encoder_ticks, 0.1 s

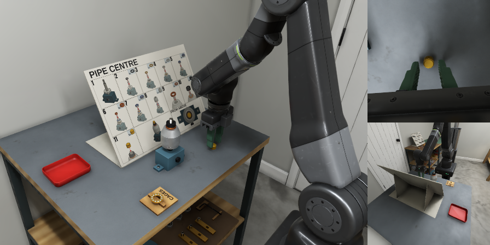R joints 12 36 97 0 47 -11, 479 -156 29, 0 0 -100, -2 -100 0, 33. Torso joints 419. Base. Camera 12 556 598, 56 -65 -51, -74 -67 5
2184,2459,3153,2047,2581,1925,33,419,0,0,2048

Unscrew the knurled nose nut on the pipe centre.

2169,2417,3136,2048,2642,2017,41,419,0,0,2048
